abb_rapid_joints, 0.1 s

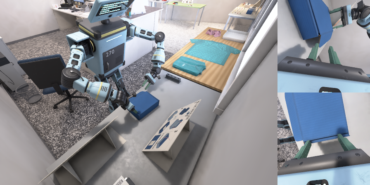R joints 98 50 -114 88 110 -46 -54, 498 -248 82, 7 42 -91, 99 -16 0, 89. L joints 97 27 -137 91 -131 -33 79, 428 16 85, 4 -94 -34, -52 -31 79, 34. Torso joints 498. Base. Camera 929 -694 860, -45 56 -70, 78 62 -1
T_ROB_R: MoveAbsJ [97.9,49.6,-113.5,88.3,110.5,-45.8,-54.5], vmax, fine, tool0;
T_ROB_R: g_MoveTo 89.5;
T_ROB_L: MoveAbsJ [97.0,27.2,-137.0,90.9,-130.5,-32.6,79.3], vmax, fine, tool0;
T_ROB_L: g_MoveTo 33.7;
Set_torso [497.9];
Set_base [0.0,0.0,0.0];

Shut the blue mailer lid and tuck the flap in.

T_ROB_R: MoveAbsJ [96.6,48.8,-113.6,86.8,110.4,-45.4,-55.2], vmax, fine, tool0;
T_ROB_R: g_MoveTo 89.8;
T_ROB_L: MoveAbsJ [94.8,25.4,-136.5,87.9,-130.2,-33.1,78.8], vmax, fine, tool0;
Set_torso [496.8];
Set_base [0.1,0.0,0.0];
